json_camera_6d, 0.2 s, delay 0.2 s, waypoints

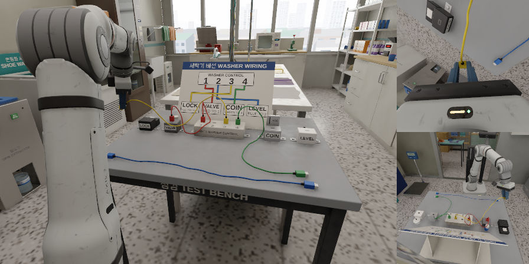R -275 -103 793, -21 74 64, 32 67 -67, 17. Camera 373, -3 -92 -40
{"arm": {"position": [-0.275, -0.103, 0.793], "rotation": [0.924, -0.064, 0.376, 0.320, 0.668, -0.672], "gripper": 0.017}}

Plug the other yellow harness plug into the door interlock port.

{"arm": {"position": [-0.262, -0.137, 0.820], "rotation": [0.836, -0.348, 0.425, 0.546, 0.613, -0.571], "gripper": 0.000}}
